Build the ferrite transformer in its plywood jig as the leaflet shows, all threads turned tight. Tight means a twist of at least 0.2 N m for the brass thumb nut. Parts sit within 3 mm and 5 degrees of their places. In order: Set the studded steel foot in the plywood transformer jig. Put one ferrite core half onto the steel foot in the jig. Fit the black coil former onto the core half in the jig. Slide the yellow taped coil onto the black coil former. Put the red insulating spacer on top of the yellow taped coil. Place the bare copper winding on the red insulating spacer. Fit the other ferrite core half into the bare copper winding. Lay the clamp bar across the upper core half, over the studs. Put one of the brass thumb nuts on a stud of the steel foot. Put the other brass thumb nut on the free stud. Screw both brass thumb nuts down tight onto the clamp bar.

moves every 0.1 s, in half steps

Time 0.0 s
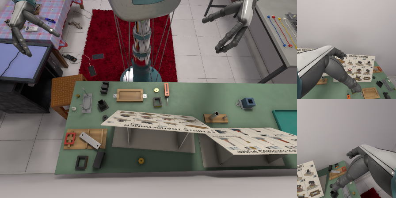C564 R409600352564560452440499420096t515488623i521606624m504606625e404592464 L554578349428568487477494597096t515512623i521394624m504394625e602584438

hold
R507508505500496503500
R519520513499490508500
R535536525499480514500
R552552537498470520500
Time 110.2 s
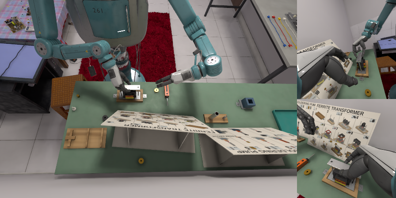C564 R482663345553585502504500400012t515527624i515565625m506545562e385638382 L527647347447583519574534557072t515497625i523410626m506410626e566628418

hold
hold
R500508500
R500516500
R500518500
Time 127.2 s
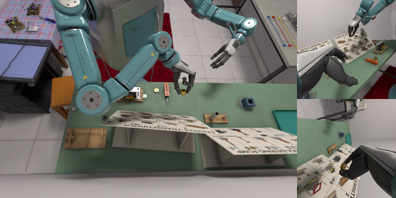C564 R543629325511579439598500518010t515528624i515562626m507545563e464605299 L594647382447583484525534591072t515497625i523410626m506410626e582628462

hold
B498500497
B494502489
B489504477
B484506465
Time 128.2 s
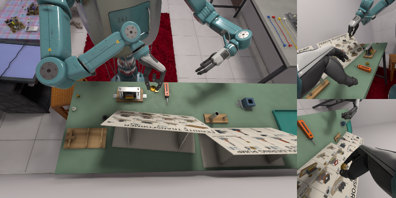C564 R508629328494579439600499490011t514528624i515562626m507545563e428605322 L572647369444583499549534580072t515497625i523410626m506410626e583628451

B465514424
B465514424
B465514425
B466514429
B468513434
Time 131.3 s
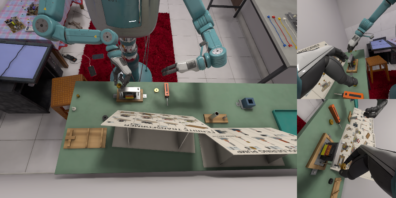C564 R471659346470576443589500453011t515528624i515562626m507545563e392619392 L534647362449583523579534551072t515497625i523410626m506410626e579628430

R500504500500500497500e497496497
R502508499502500496500
R500510497502500496500
R500508500
R500508500t499509498
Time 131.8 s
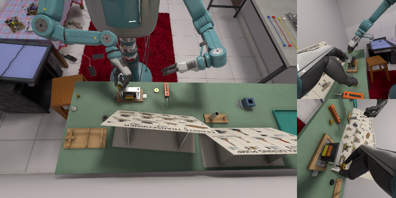C564 R471660345472578444588498453011t515528624i515562626m507545563e391620392 L534647362449583523579534551072t515497625i523410626m506410626e579628430

R500508500
hold
hold
hold
R500508500
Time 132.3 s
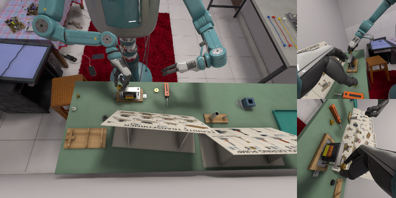C564 R471662345472578444589498453011t514528624i515562626m507545563e391620393 L534647362449583523579534551072t515497625i523410626m506410626e579628430

R500514500
R500514500
R500510500
hold
R500502500t501507499i501494498
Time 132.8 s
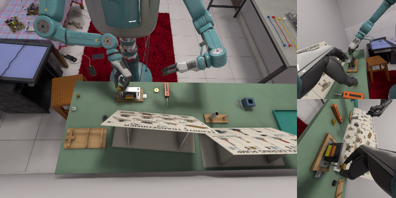C564 R471664345472578444588498453011t515527625i515562626m507545564e391621393 L534647362449583523579534551072t515497625i523410626m506410626e579628430

Rt501504500i501496499m500500501
Rt501504499m500500502
Rt500503499i500497499 L499502498499500498500t500498500i500502500m500503500
Rt500501500i500499500m499500500 L492512497498498491500t500492500i500508500m500508500
R500500500t500499500i499500500m500500499 L484526493494494484500t500489500i500511500m500512500
Rt500499500i500501500 L474544491489490472500t500489500i500511500m500512500
R500496500t500498500i500502500 L467558489487488464500t500490500i500510500m500505500
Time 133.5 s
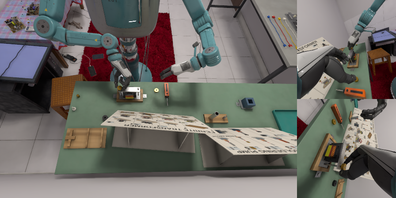C564 R471664346472578444589498453013t514526624i515564626m507544564e391621393 L531653361459589518581527553051t515487625i523420626m506421626e579629432

R500482500t500498500i500502500m500500499 L463568487486486459500t500497500i500505500m500506500
R500464500t500495500i500507500m500500501 L461572486486486459500t500497500i500503500
R505444503506504500500t501490500i500512500m500500502 L460570487485488460500t500501500m500501500
R515426508513508500500t501492500m500499507 L462566490486490465500t500496499i500504499m500502499
R529414515526512499500t501496500m500499508e544458465 L472550492488492474500t500498500i500501500m500501500
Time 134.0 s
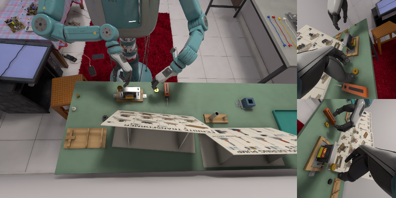C564 R473651347470581450587501450028t515517624i515576626m507544568e393617390 L522673357494600503580503560039t515481624i523428625m506427625e574633433

R537410519537516497500m499499507e560452462 L482534494493494482500t500497500i500502500m500502500
R535426504543510495500 L492518497495496491500t500499500i500499500m500499500
R527452485546498489500m500500502 L497506500m500499500
R502492475543488482500 L500500500500500500500
R479530473536482474500
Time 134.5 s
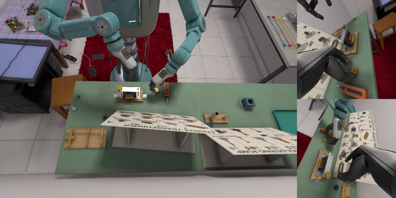C564 R479640347478596484588512453028t515517624i515577626m507543574e402608384 L521676356500600500578500562038t515479624i523427625m506426625e572635433

R459558480529482470500
R454568489524484469500
R462560496517488477500
R473542496511492485500
R486520499
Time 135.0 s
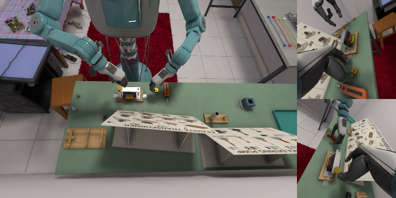C564 R471654345499600500594501465028t515517624i515577626m507543574e390617391 L521676356500600500578500562038t515479624i523427625m506426625e572635433

R496508501500500497500
hold
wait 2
Rt500497501i501504501m499500505
Rt500488501i503514501m499502521
Rt500479500i505521500m498524542
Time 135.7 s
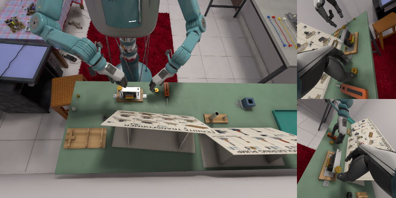C564 R470654345500600500594500465035t515513625i516582627m506542582e389618392 L521676356500600500578500562038t515479624i523427625m506426625e572635433

Rt500476498i506520498m500555544
Rt500482498i506514498m501554528
Ri504509498m502539508
Ri502504499m501518500
hold
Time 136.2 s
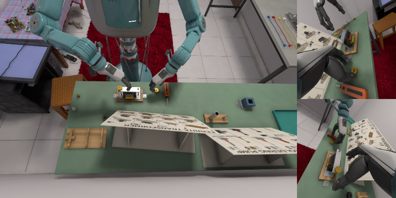C564 R470654345500600500594500465096t515488623i524606624m506603626e389618392 L521676356500600500578500562038t515479624i523427625m506426625e572635433

hold
hold
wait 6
R500508500t500510502i500496501m500496500 L485494510505496506500
R500516500t500515502i500491501m500490500 L466488521510490515500
R500520500t500516501i500488501m500488500 L443482535516484525500
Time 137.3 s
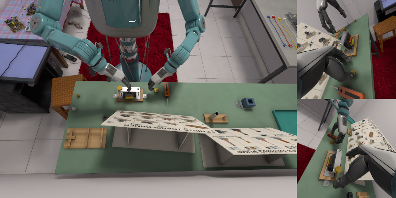C564 R470656345500600500594500465090t515496624i524601626m506602625e389618392 L517675358495600503576502565038t515479624i523427625m506426625e571636434

R500518500t500512500i500488500m500488500 L427478547523480533500
Rt500510500i500489500m500488500 L413480556527474535500
R500504500t500512500i500489500m500488500 L407486558529470533500
Rt500515500i500489500m500488500 L409496551530470532500
Ri500489500m500488500 L417506542530470529500
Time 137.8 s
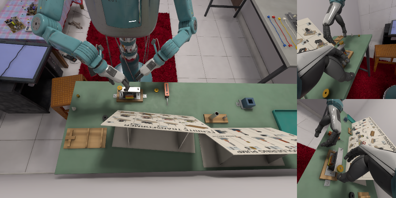C564 R470658345500600500594500465051t515516625i524582626m506583625e389619393 L494670372463590521557504582038t515479624i523427625m506426625e562644442

Rt500503500i500489500m500488500 L435510529524476522500
Rt500501499i500498499m500498499 L456508519516484515500
Ri500498500m500499500 L478504511508492509500
Rt500500499i500498500m500499500 L493502504
Rt500503500i500495500m500496500
